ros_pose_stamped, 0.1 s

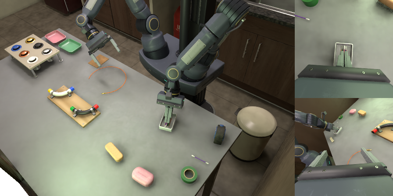R 414 -106 165, 7 86 -50, 85 -31 -43, 110. L 416 298 30, 43 22 -88, 45 -89 0, 1. Camera 874 746 901, -41 -52 -75, -73 68 -7
right_pose: {position: {x: 0.4135, y: -0.1061, z: 0.1650}, orientation: {x: -0.764, y: -0.406, z: -0.271, w: 0.422}}
right_gripper: {position: 0.1100}
left_pose: {position: {x: 0.4160, y: 0.2982, z: 0.0302}, orientation: {x: -0.942, y: -0.223, z: -0.242, w: 0.058}}
left_gripper: {position: 0.0012}

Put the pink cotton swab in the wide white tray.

right_pose: {position: {x: 0.4134, y: -0.1062, z: 0.1650}, orientation: {x: -0.764, y: -0.406, z: -0.271, w: 0.422}}
left_pose: {position: {x: 0.4157, y: 0.2983, z: 0.0289}, orientation: {x: -0.942, y: -0.223, z: -0.242, w: 0.058}}
left_gripper: {position: 0.0122}
